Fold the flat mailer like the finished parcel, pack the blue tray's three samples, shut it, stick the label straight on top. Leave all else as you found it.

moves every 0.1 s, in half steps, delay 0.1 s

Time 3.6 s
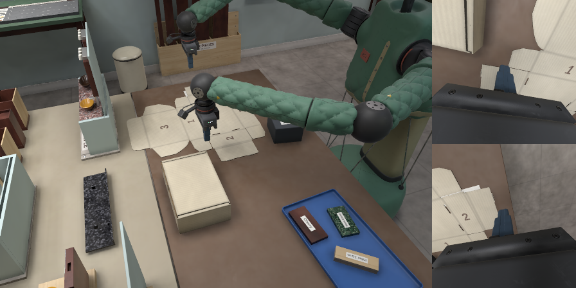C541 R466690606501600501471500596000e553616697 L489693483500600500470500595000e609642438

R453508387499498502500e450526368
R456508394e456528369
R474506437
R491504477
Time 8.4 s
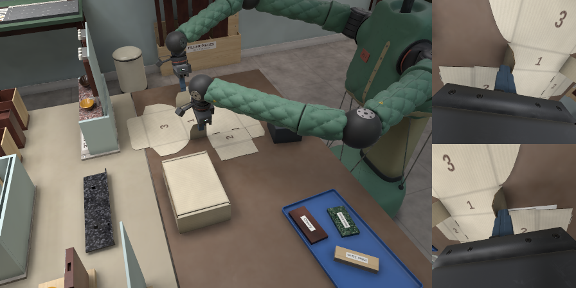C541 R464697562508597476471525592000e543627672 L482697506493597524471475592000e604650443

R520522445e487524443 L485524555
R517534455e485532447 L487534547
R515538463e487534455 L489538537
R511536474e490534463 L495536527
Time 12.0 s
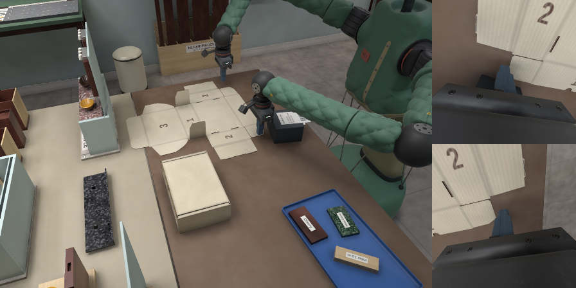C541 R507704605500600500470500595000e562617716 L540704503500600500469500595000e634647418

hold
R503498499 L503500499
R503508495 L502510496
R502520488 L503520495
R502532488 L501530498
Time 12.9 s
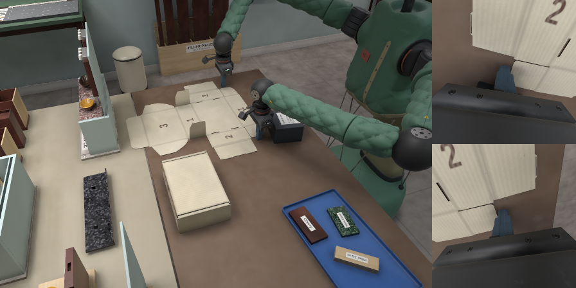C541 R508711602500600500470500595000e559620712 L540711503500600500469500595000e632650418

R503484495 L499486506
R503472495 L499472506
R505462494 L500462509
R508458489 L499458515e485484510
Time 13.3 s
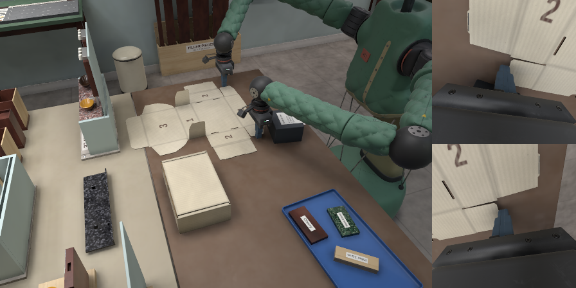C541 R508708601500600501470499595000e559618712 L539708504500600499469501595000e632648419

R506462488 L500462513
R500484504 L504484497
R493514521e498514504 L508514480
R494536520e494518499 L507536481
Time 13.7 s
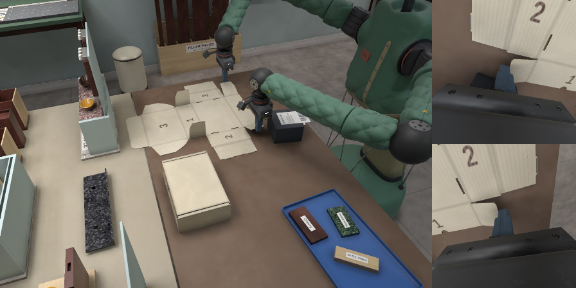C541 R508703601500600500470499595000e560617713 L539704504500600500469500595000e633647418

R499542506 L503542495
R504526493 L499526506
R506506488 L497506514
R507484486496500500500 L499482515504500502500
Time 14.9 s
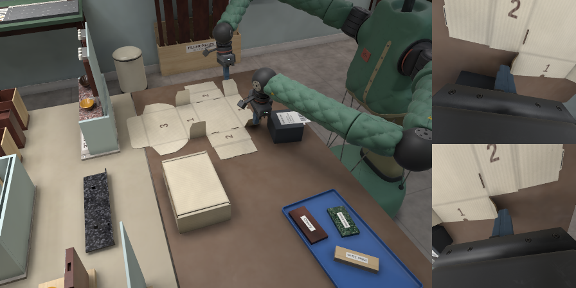C541 R512698589507597477470524592000e560621714 L535698516493597523470475592000e631651419

R523496442e475494449 L486496558502500501500
R523508442e472500445 L486508558e448506534
R520520445e471508447 L485520555e453510534
R515532454e471518451 L487532547e461518531
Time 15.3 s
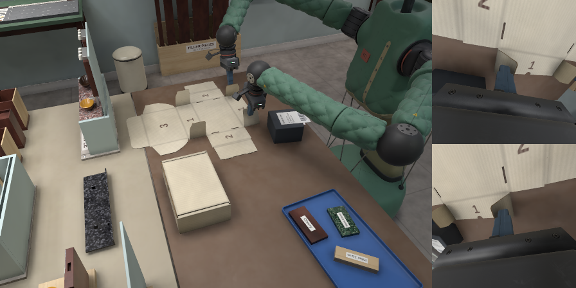C541 R516698576508597476470525592000e555620705 L531698529492597524470474592000e622651425

R514538460e474520455 L489540539
R512538472 L494538529
R509532482 L498530517
R506518492 L500516509
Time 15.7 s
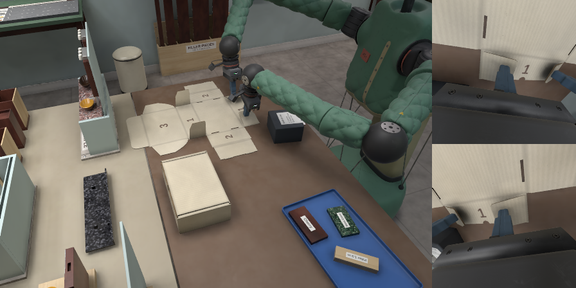C541 R519707569508597476470525592000e552622699 L529707536492597525470474592000e618654429

R502498501 L502500501
R496470516 L507472486
R490446536e513490523 L513446466
R486442553e519490537 L520440449
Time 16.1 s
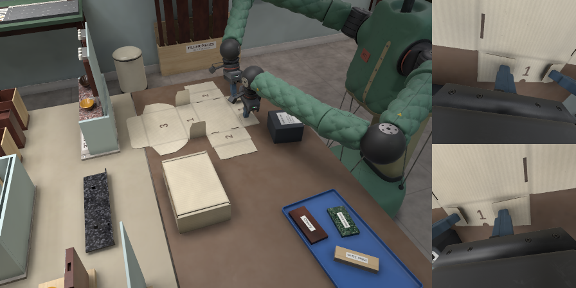C541 R518705571508597476470526592000e554621703 L529705534492597525471474592000e620653427

R483454563e520502544 L523454435
R479474570e518512543 L524476429
R484490569e519512541 L515492429498500499500
R525498551504502509500 L472500445489500499500
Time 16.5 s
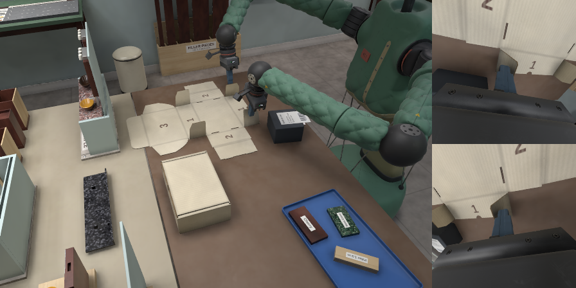C541 R514697585508597475470526592000e560621714 L534697521492597525470474592000e631651419

R566502534510502519500 L426504461479500501540e449486537
R576510501513502523500 L403510483477500501540e421480560
R567518476511502522500 L398520492475498500540
R539514477507500513500 L402532501475498500540
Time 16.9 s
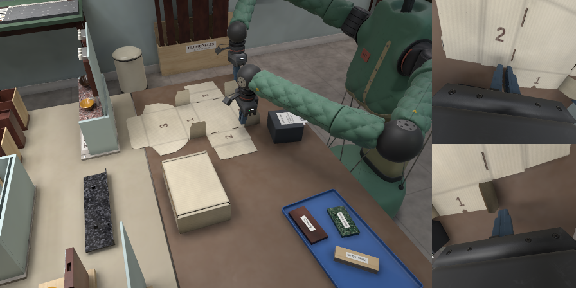C541 R526699589494598482469515594000e563616716 L518699513492599511470487595030e618647429

R514502491 L412534508477500501540
L447520511483500502540
R504496502500500500500 L485502508492500503521
R505496498
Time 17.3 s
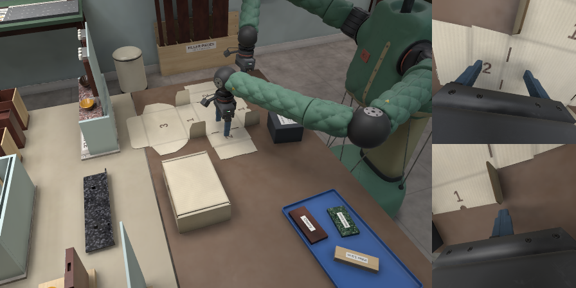C541 R529700587491598484468513594000e563615715 L503705514492600497470500595100e608646439

hold
hold
L500500500
R500498500 L500500500
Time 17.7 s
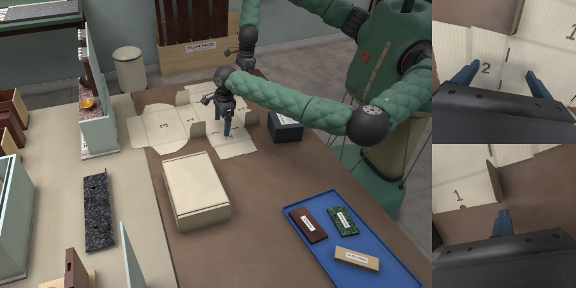C541 R529700587491598484469512594000e563615715 L503705515492600497470500595100e608646439

R501498498 L500500500
hold
hold
hold
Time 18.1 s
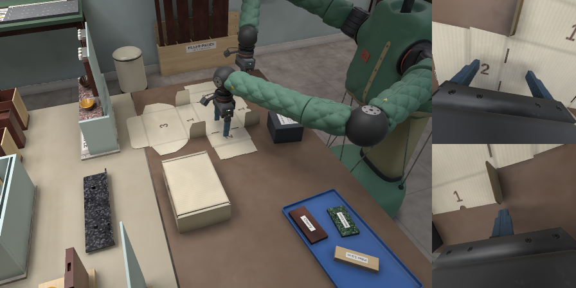C541 R529701587491598484469512594000e562615715 L503705515492600497470500595100e608647439

L503514499
R501498498 L503532499e492518507
R489498494 L503538499
R480494492 L503528499
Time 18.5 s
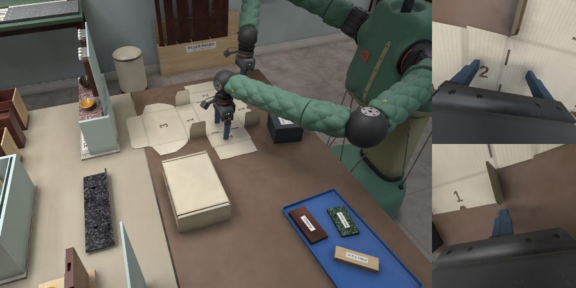C541 R528701586491598484469512594000e562615714 L503710515491600497470500595100e608648439

R472478490502502496500 L503524499
R464462486504500493500e486490470
R459460483503500490500e484490462
R453466482504500488500e480498460
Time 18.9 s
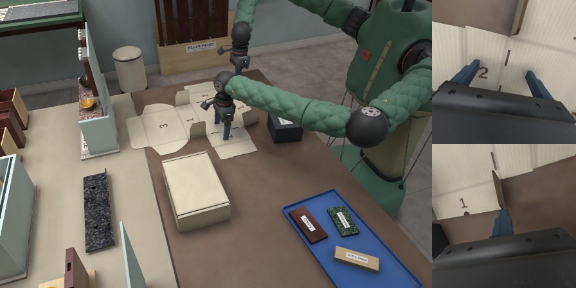C541 R521695584496599486469512594000e560613710 L503710515491600497469500595100e608649439

R446474483505500487500e475506453
R444484482504500488500e474508450
R447496481503500490500e474510450
R448506482504500493500
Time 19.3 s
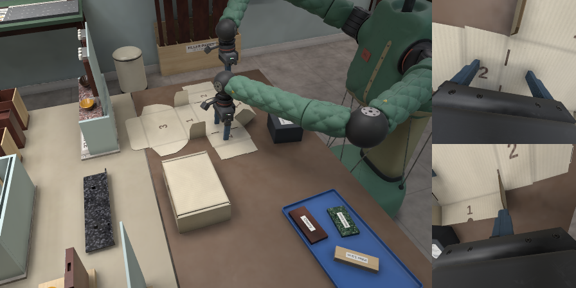C541 R510690581505599488470513595000e556613701 L503710515491600497469500595100e607649439

R452516484504498493500
R459522488502498492500
R467526490503500495500
R477528492
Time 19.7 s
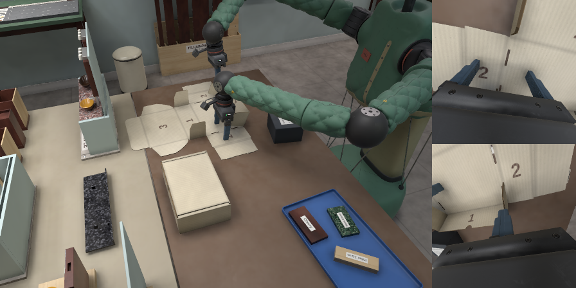C541 R500691578510599490470513595000e552616694 L503710515491600497469500595100e607649439

R490524497
R502512501501500498500
R516472504e502490496
R514434503e507474495
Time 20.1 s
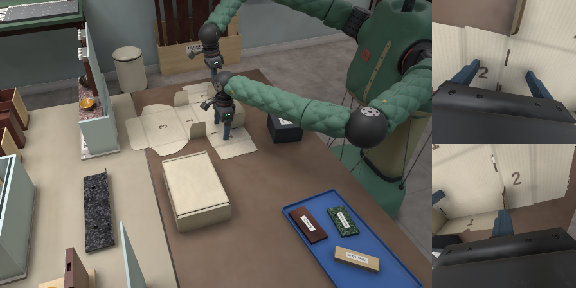C541 R499691577510599490470512595000e552615693 L503710515492600497469500595100e608649439

R464436488501500498500e493484462
R408468470e471512422
R379494459e460528395
R377500458e460534387
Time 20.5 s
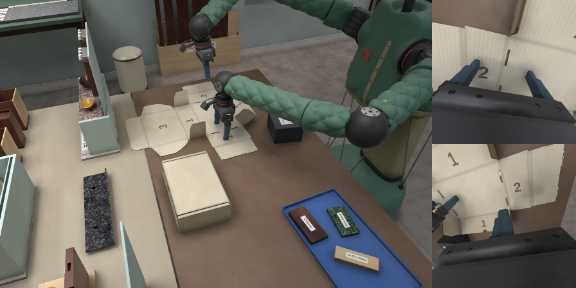C541 R483683572511599491471512595000e549614681 L503710515492600497469500595100e608649439

R377498458500500500500e463540377
R375504459e466548363
R381516460e471558356
R396534466e477570359
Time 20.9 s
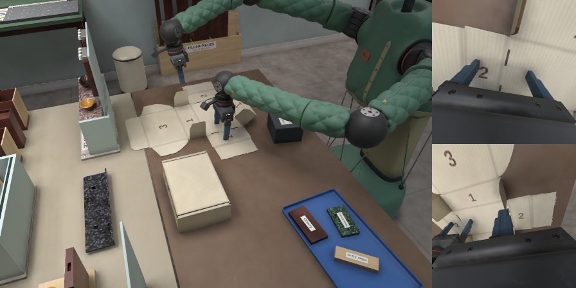C541 R457684564513599491471513595000e542622656 L503710515492600497469500595100e608648439

R438572481e481574402
R484598496e486566461
R512570506e488546496
R522520509e498518512
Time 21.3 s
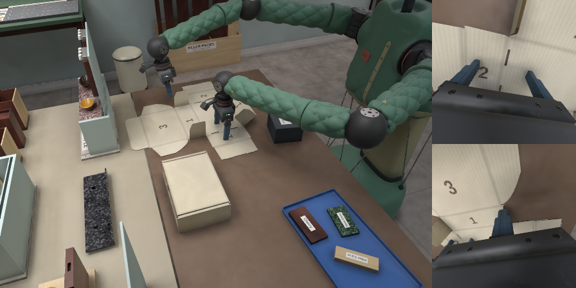C541 R450700562512599491471512595000e540632649 L503710515492600497469500595100e608648439

R527484509498500508500e503492529
R531472510497500514500
R536466512495500518500
R541466512493502519500
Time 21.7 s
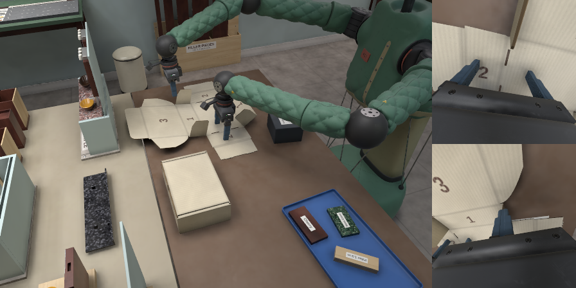C541 R455695563502599489470512595000e542625661 L503710515492600498471500596100e608648439

R546470515492502520500
R551476515493500521500e517472563
R552482516493500521500e519474559
R553490514492502523500e520480558
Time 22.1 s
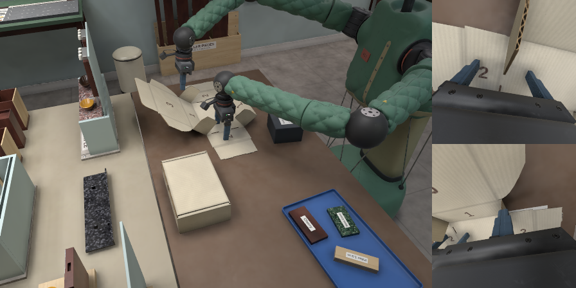C541 R465690566485597483469512594000e547617678 L503710515492600498471500596100e608648439

R550498517492502523500e518486552
R546504515493502521500
R543510513494500515500
R537514511497500510500
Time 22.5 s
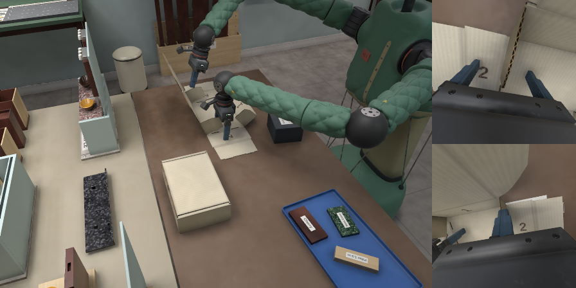C541 R474691569469593478468512594000e552613690 L503710515492600498471500596100e608649439

R528514508
R521512504
R512508502
hold
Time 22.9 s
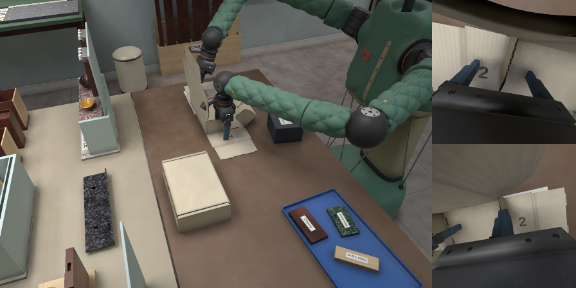C541 R479693571467592477468512594000e553613693 L503710515492600498471500596100e608649439

R502500501
hold
L503518499499496502460
L510490498495496513500
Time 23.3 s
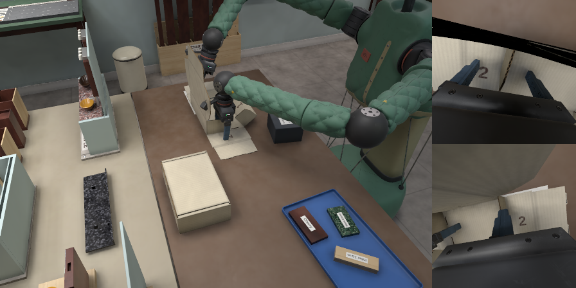C541 R479694571468592477468512594000e553613693 L503710515491600498471500596100e608649439

L522460500492496528460
R502498501500500500500 L549442510488498541460
L571450519484500548460e550474456
L577478525484500548474e545486462
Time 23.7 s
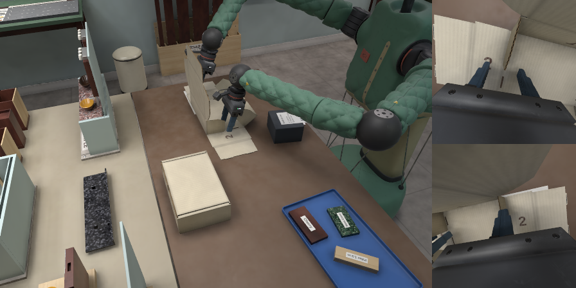C541 R479693571468592477468512594000e553613694 L512702517465593489470500595045e617643430

Re492506485 L568504522488500541500
R500502500 L542524515492500523500
L516534504
L500532500
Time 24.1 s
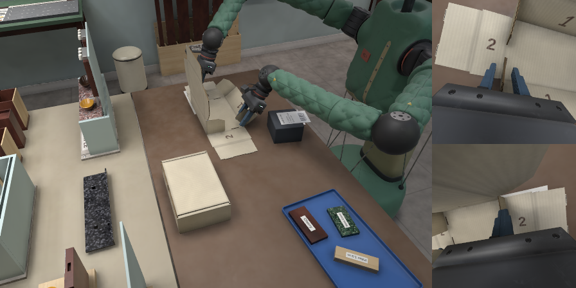C541 R479693571468592477468512594000e553612693 L521706520448584483470500595034e622645426

L490518497
L472504492
L457494487
L444496482e481504515
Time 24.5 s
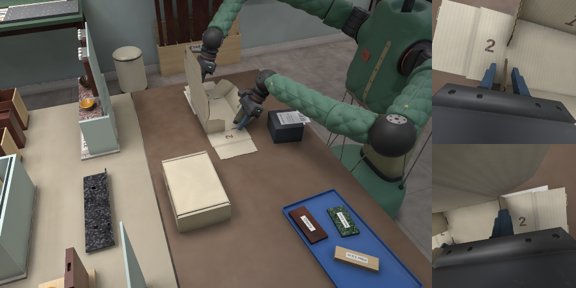C541 R479693571468592477468512594000e553612693 L516707518448584483470500595034e620646427

L440498480e476504519
L447504481e481508515
L458508485
L468512488
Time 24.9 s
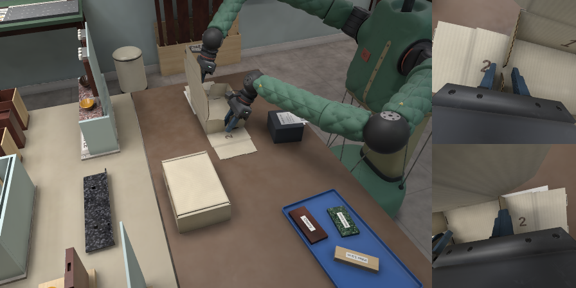C541 R479693571468592477468512594000e553612693 L505707515449584484470500595034e617646430

L473512491501500503466
L485512494
L494508499
hold
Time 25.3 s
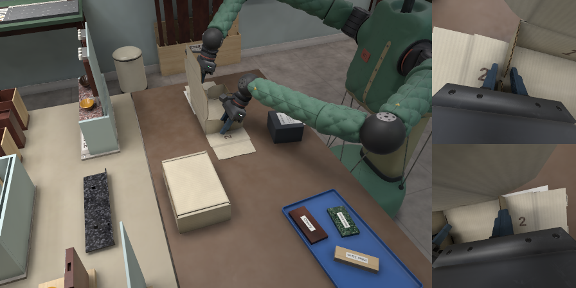C541 R479693571468592477468512594000e553612693 L502708514449584484470500595007e616647431

hold
hold
R505476516
R512452538 L499508497
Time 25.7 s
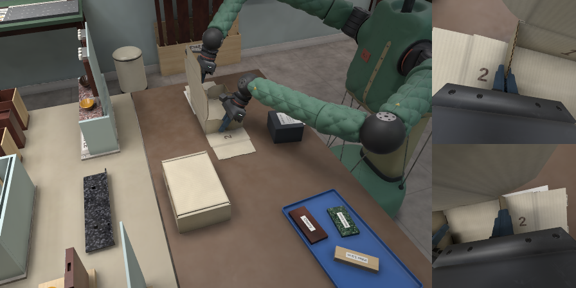C541 R479692572468592477468512594000e554612695 L501708514449584485471500596003e616647431

R515444583e531490566
R514456620500500496500e542502592
R493476630494498477500e529534583 L498506499507498504500
R474498624492496455500e511558557 L498506499515498506500
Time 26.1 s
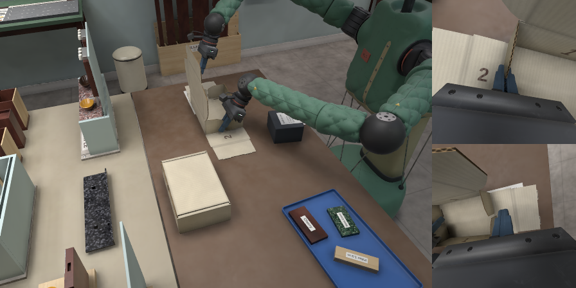C541 R481683594474594476468516594000e562613713 L501708514448584486470498595003e616648431

R465524615490494445500e491570527 L500506496520498508500
R470546600489496447500e482572509 L501506494520500508500
R487578550493498467500e476562490 L500506496513500505500
R504598497e472552476
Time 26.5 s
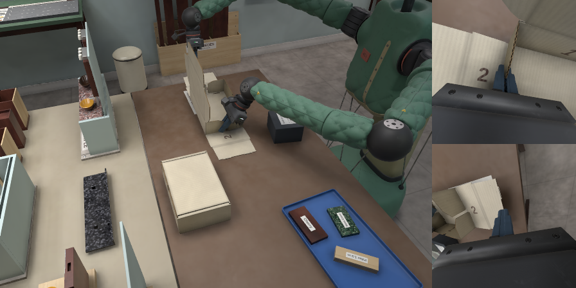C541 R474694614508594468474533591000e561626719 L501708514445583496470485594002e621651426

R512570468499500497500e475534471
R513524462498500499500e479518471
R513482462497500501500e484502474 L500506500496500500500
R512460464495500502500e489494478 L500506500490500497500
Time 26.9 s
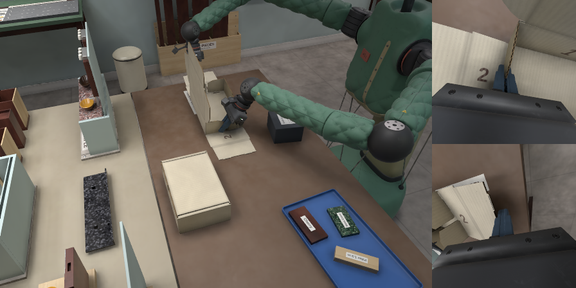C541 R476702608510594467474534590000e559629716 L501708513445583495470487595002e620651427

R514446456493502510500e496486487 L501506503488500498500
R515444449493504521520e502476492 L501508503489500499500
R516446452496506529500 L501508503488498498500
R514454456498506533540 L500508500486498497500
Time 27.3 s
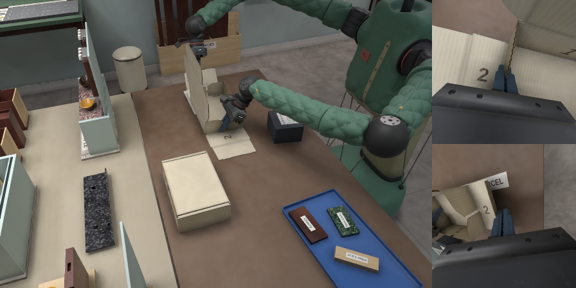C541 R479692598497593463472534590019e560623716 L501708514446584488471495595003e618648429

R513460457500506534525 L492510498488498496500
R512466455498506533522 L487514495
R513474448501506532500 L489514494
R515484445503506529500e491464461
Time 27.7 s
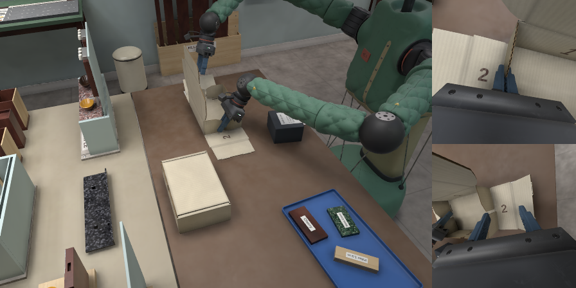C541 R482685589472589464468527591062e562616715 L500708514448584484470500595003e615647432

R520490431504506527500e485462447
R522498428502506522500e480472440
R522510432e473488439
R517524446501500503497
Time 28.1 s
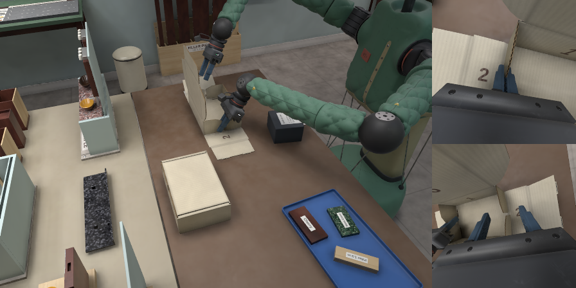C541 R486685574458585467468520593062e559608705 L500708514448584484470500595002e615647432

R513538457
R511546470502500501497
R508550484505502503500e479516462
R505550496510502503493e482508461
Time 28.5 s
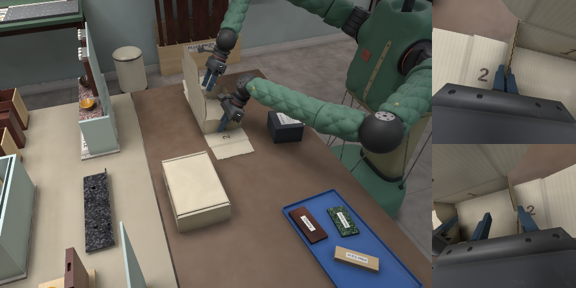C541 R488695567457585469468518593056e555610697 L500708514448584484470500595003e615647432

R502548505516504504500 L497512496
R500554509521506504495
R500566509520506501500
R498572512517506498493
